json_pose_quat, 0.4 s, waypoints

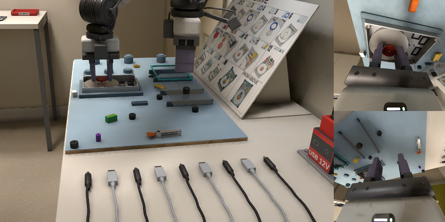R 175 -108 136, 0 0 -100, 0 -100 0, 41. L -41 48 51, 0 0 -100, 97 23 0, 32. Base. Camera 144 -859 347, 0 92 -40, 100 2 3
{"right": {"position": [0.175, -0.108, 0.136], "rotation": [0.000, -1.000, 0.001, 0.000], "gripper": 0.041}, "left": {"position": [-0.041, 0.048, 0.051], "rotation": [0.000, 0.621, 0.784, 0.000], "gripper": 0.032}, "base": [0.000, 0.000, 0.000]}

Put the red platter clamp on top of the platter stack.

{"left": {"position": [-0.041, 0.047, 0.043], "gripper": 0.000}}
